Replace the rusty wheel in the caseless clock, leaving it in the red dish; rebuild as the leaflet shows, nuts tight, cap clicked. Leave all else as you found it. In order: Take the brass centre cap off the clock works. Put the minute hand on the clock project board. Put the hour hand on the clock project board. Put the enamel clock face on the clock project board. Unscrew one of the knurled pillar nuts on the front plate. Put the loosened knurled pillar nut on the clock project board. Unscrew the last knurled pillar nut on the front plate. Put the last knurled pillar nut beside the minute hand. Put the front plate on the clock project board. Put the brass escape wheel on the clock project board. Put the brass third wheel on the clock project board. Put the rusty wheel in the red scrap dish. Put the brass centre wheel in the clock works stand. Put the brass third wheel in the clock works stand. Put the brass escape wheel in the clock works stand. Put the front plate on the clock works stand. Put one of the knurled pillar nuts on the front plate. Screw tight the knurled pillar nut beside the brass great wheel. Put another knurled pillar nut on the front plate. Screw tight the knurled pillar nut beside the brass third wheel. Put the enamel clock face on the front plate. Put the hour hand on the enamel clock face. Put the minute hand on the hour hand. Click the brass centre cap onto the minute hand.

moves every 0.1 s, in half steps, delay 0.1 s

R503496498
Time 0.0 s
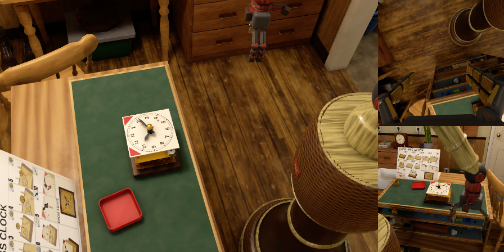C555 R560758511500600500501500400132e601609454

R502490499
R502480499
R502478496
hold
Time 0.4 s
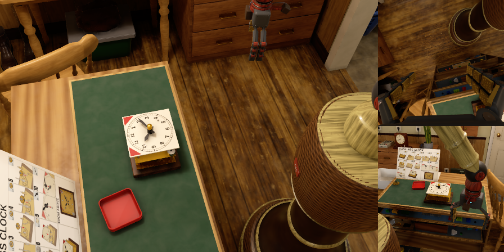C555 R560755511500600500501500400132e601608453

hold
R502498499
hold
hold
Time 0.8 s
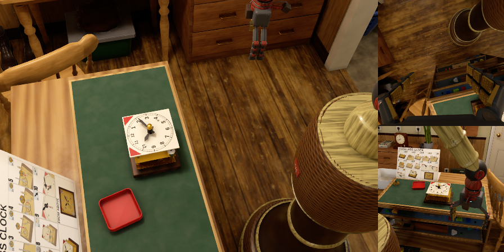C555 R560755511500600500501500400132e602607452

hold
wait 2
R503494498
R504494495
R504494495
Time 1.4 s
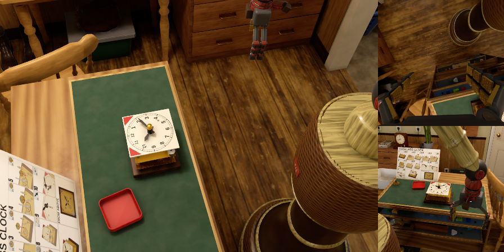C555 R560755511500600500501500400132e602607452

hold
hold
hold
B501497500
B505486500
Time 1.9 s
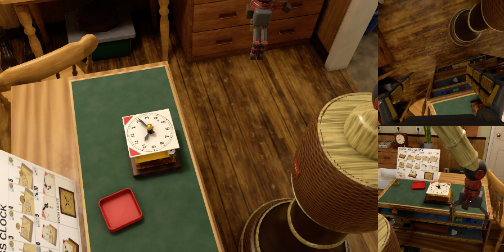C555 R560754510500600500501500400132e602607452

B511471500
B515460500
B515458500
B513464500
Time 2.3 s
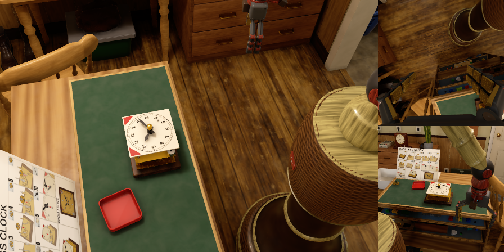C555 R557754520500600501501501400132e598607463

B508476500
hold
hold
hold
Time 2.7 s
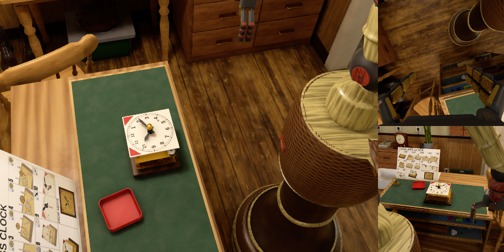C555 R553755533500600500501500400132e595606472

hold
hold
hold
hold
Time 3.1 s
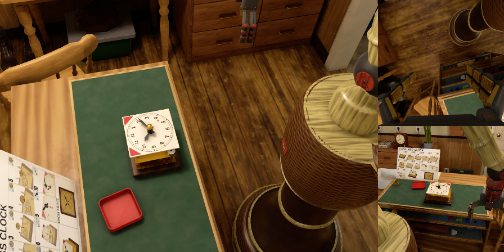C555 R553754531500600500501500400132e594607473

hold
hold
hold
R487498480500504500460
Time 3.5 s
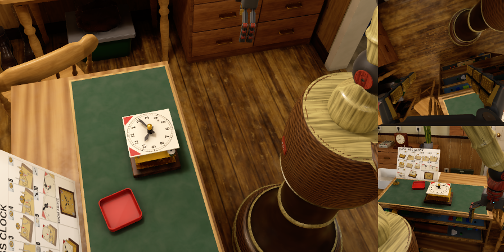C555 R553754531500600500501500400132e595607473

R469498461500510500460
R451498437500514500460
R439496423500518500500
R434496414500518500460
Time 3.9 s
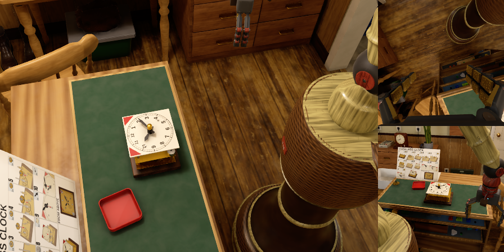C555 R547755524500600500494500400130e592606469

R434496414498518501460
R435496416498518501460
R435496416498520501460
R432496415498520501460
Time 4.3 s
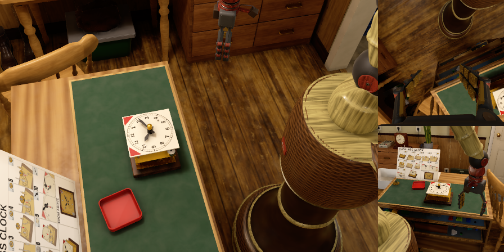C555 R532755506501600501480501402098e586606461

R432496415498520501460
R432496415499520503460
R434496414499518503460
R434496414498518501468
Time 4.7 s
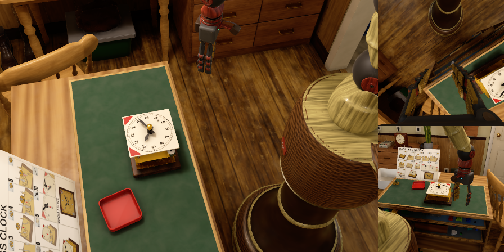C555 R517755488501600501466501406061e579606454

R432496415498520501500
R432498415498520501500
R432498415497520502500
R432496415498520504500
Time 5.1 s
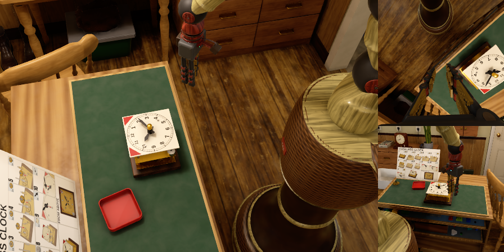C555 R503755470501600501453501412029e572608446

R432496415499520503500
R432496415498520501500
R432496418498520501500
R432496418498518501500
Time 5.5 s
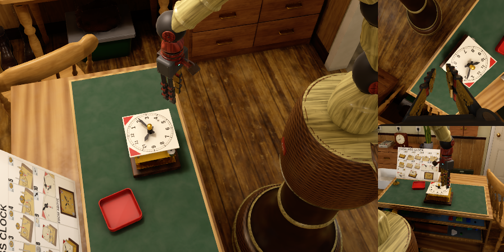C555 R488755452501600501440501420029e564612438

R435496420499518503500
R448496436499516503500
R463496455498512501500
R483496478
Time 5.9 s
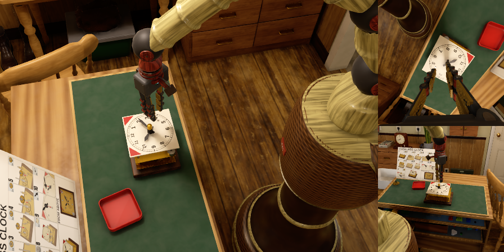C555 R474755436500600501430501429029e556617431

R496496493
hold
hold
hold
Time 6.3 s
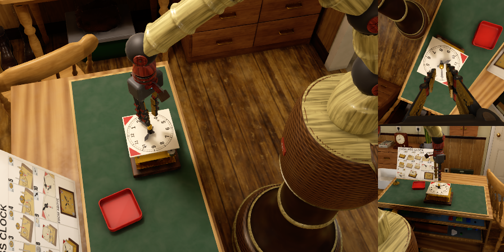C555 R472755432501600500428501430029e554618430

R501498502
R500498507
hold
hold
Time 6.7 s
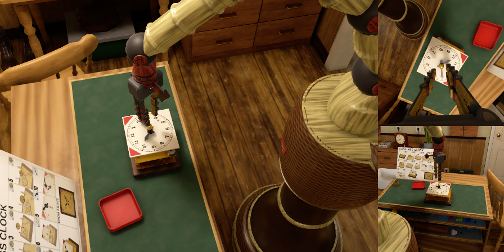C555 R472755433500600500428500430029e554618430

hold
R502518499499500503500
R499540498
R502554499
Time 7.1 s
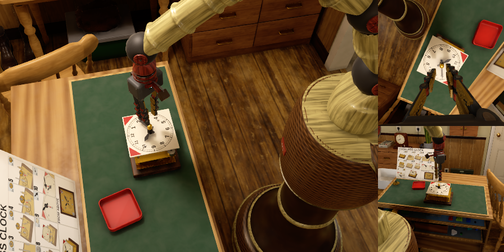C555 R471756433499600500428500430029e554618430

R498550501498500501471
R503538501
R504520502
hold
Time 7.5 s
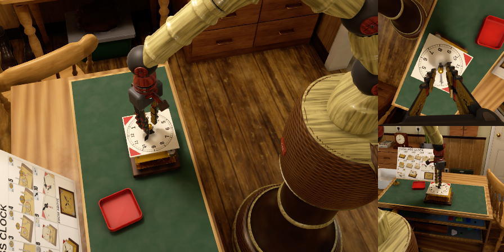C555 R471767433500600499428499430029e549624430

hold
hold
hold
hold
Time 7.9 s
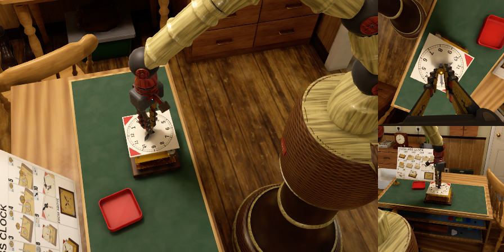C555 R471768433499600499428499430014e549625430

hold
R501492502
R501484502
R502470503
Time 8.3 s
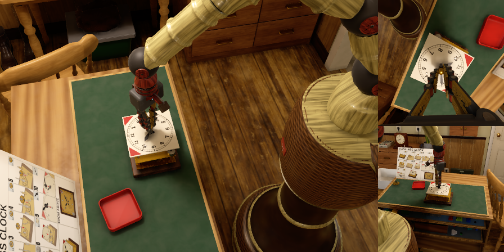C555 R471768433499600499428499430013e549625430

R506462494
R518478455
R532502411
R538526394502500499500
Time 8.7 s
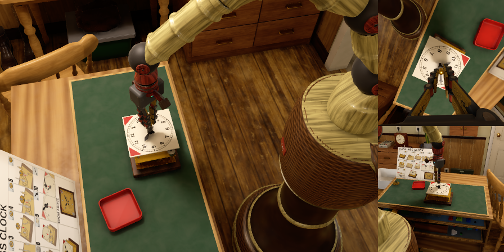C555 R472763429499600499428498430013e552621428

R533536397
R531544405
R529550414
R529560424
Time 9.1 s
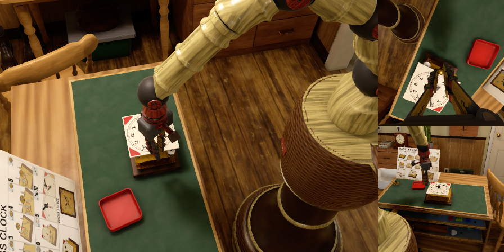C555 R479770407499600501428500430013e552623417

R527570429
R525576429
R523574430
R520566446
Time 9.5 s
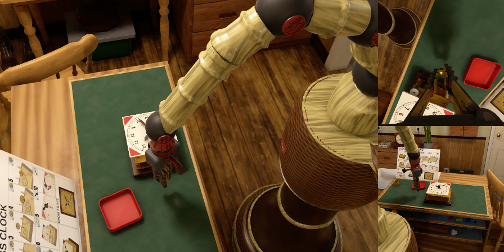C555 R485785391500600500428500430013e547631407

R515554464
R509536485
R505520497498500501516
R501506502
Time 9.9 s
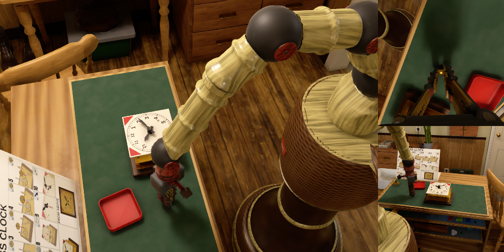C555 R488798381500600500428500430013e544640400

hold
hold
hold
hold
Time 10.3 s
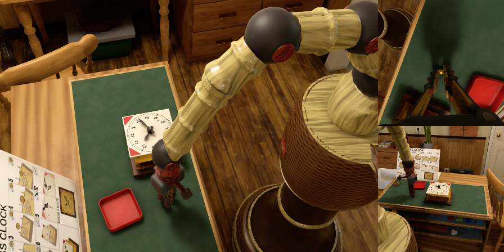C555 R488799381499600500428499430015e544640400

R502498503
hold
hold
hold
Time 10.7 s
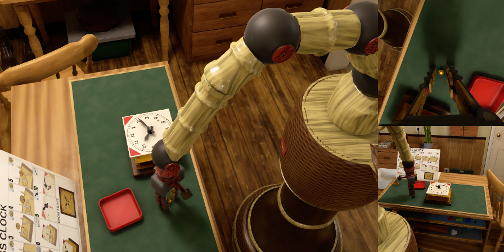C555 R487799382499600500428499430029e543641400

hold
R502472503
R501446512
R492424534
R485418558
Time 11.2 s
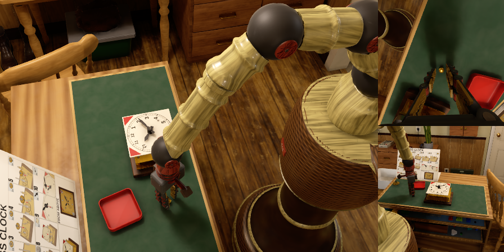C555 R487794382499600500428499430029e546637401

R480414571
R477416578
R476426583
R475434589
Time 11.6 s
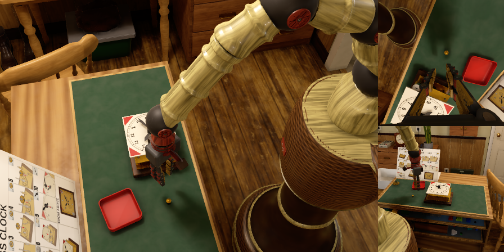C555 R483777396499600499428498430029e551626411

R474444594
R470452599
R470464604
R471472601
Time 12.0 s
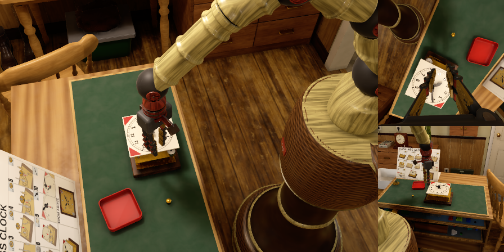C555 R477765415499600499428499430029e553621422

R478488579
R487502549
R494504523
hold
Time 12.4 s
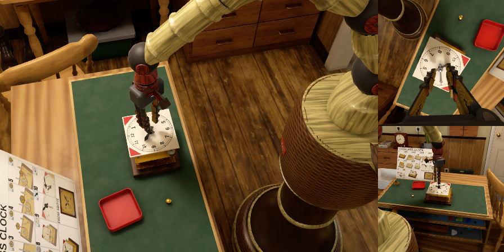C555 R472763432500600499428499430029e551622430

hold
hold
hold
hold
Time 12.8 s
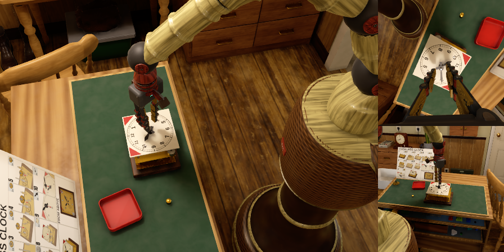C555 R471763433499600500428499430029e551622430

R503512501
R503526501
R504532502
R501526502500500500483
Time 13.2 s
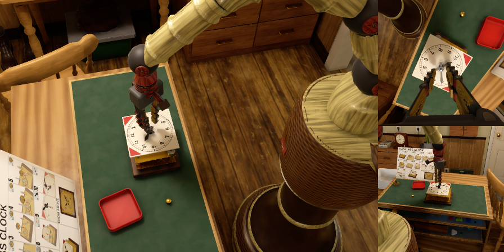C555 R471766433499600500428499430029e549624430

R503518501
R503510501
hold
R504498502
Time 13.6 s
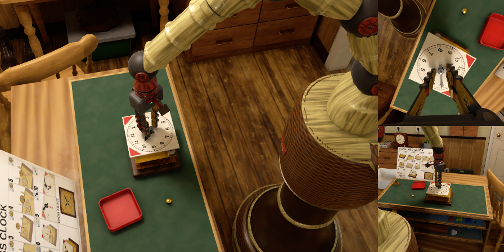C555 R471771433500600500428500430029e547626430

hold
hold
hold
hold
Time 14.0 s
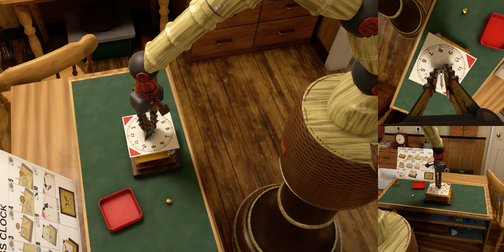C555 R471771433500600500428500430016e547627430

R503486501498500501495
R504474502
R504462502500500500500
R502458506
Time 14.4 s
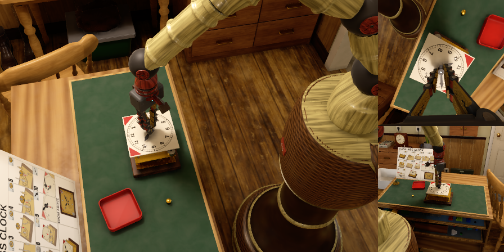C555 R471768433499600499428499430016e549625430

R488466532
R473480561
R463496585
R456506594
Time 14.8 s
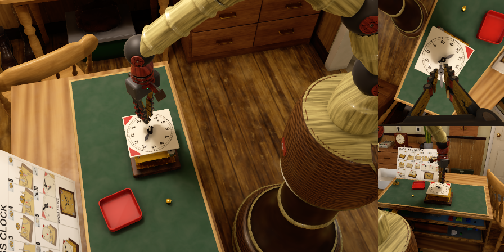C555 R468763441500600499428499430016e549624433

R457518595
R460526591
R464538586
R462546580
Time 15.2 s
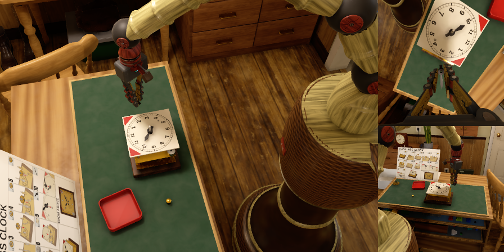C555 R458768461500600499428499430016e542632443

R468560571
R471572565
R472580559
R474580555
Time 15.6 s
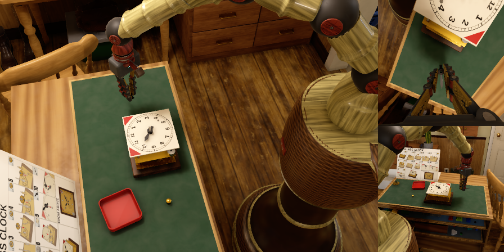C555 R451782476501600499428500430016e534647453

R481572544
R487558530
R494538513
R501520502501500502514
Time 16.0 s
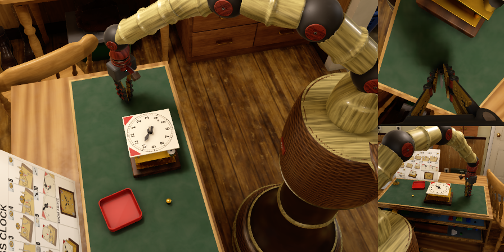C555 R446797485500600499428499430016e529663459

R502506496
hold
hold
hold
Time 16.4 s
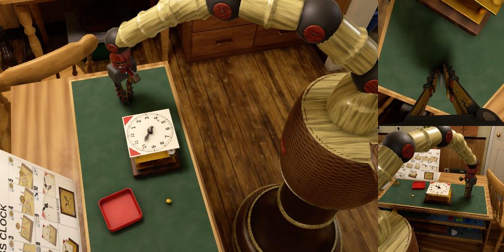C555 R446799485500600499428499430019e528665459

hold
hold
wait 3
R504494495
R506494494
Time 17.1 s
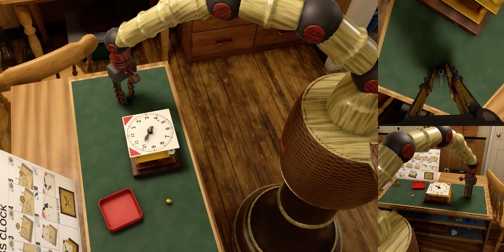C555 R446799485500600499428499430030e528665459

hold
R502496496
hold
hold
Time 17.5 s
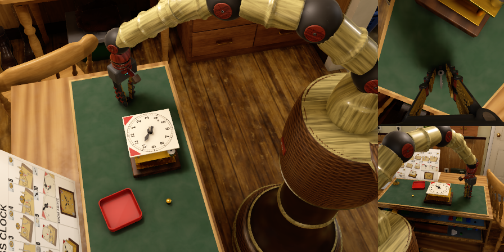C555 R447799484500600499428499430030e528665459

R505480497500502500500
R507458493500506500500
R514438474501518502500
R526430449500534500500
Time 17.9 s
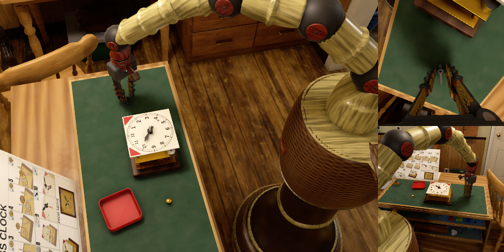C555 R447794483500600499426499433030e529662459

R532426436500544500500
R534426432499548498500
R535430429499548498500
R535434429499548498500
